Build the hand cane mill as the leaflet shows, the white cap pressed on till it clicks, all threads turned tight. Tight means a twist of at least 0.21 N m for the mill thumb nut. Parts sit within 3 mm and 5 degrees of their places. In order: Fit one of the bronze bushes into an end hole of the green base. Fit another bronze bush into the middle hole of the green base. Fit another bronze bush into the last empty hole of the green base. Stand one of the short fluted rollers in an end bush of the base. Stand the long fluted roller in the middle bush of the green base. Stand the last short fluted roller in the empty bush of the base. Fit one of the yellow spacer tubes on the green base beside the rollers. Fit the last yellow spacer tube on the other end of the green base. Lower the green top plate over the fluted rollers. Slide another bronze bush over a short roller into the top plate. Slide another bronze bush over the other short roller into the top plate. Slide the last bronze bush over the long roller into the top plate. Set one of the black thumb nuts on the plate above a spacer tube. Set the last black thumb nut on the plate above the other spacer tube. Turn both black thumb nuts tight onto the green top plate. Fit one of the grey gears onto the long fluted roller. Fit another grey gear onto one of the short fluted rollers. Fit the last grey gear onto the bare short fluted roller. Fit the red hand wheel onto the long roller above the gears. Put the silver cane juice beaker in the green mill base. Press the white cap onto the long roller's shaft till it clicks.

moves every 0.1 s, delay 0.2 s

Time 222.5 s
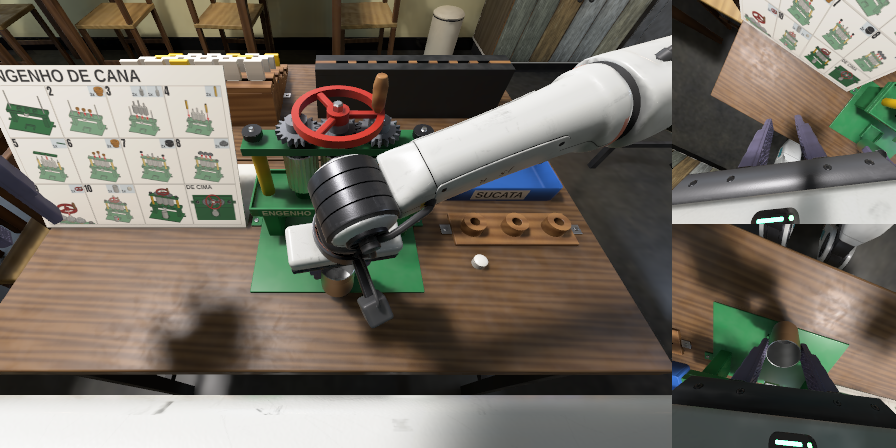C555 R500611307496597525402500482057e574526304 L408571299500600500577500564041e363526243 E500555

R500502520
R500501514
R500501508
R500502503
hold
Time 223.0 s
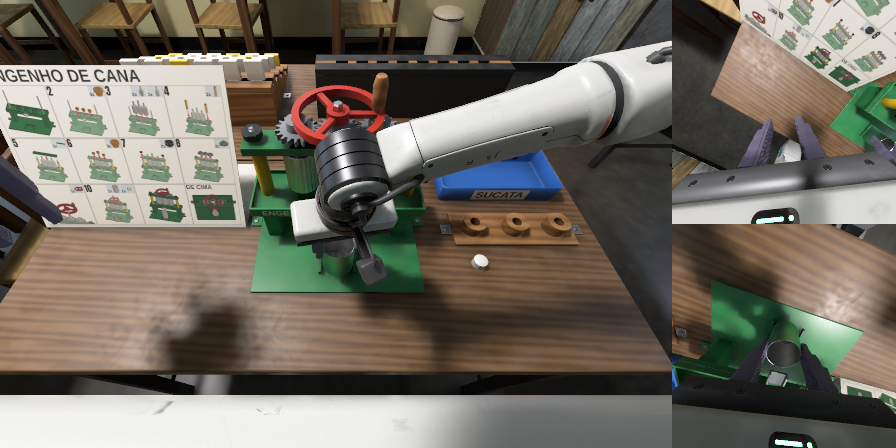C555 R500613317496597525402500482057e575528304 L408571299500600500577500564041e363526243 E500555

hold
R500500500500500500510
hold
hold
hold
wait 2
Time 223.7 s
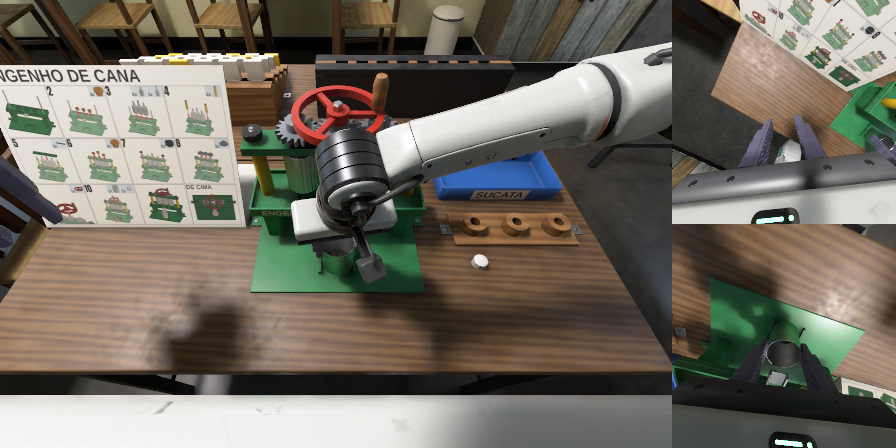C555 R500613317496597525402500482067e575528304 L408571299500600500577500564041e363526243 E500555

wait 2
R500492500
R500483500500500500479
R500475500
R503470499499501500500
R511471498498505500500
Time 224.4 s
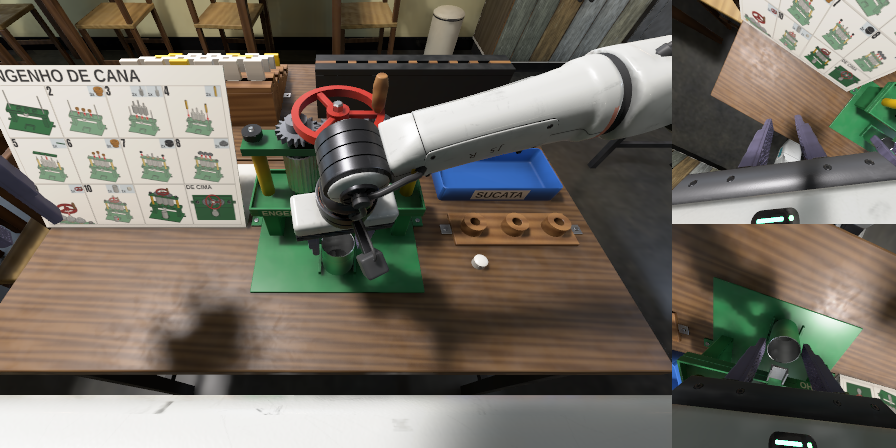C555 R500608317495597525402500482067e576524303 L408571299500600500577500564041e363526243 E500555

R522477497496510499500
R537483497495514499500
R549488497494515500500e541492483
R556496498494515500500
R559502499494515500500
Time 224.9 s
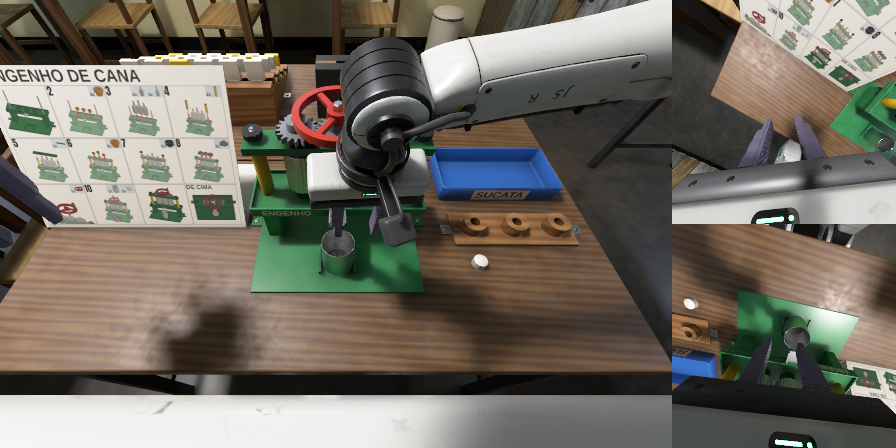C555 R513595316500598520400500499046e591518298 L408571299500600500577500564041e364526243 E500555

R559508499494514500500
R558513499495514500500
R557517500495514501500
R555521501495514501500e534511466
R549525501495513501500
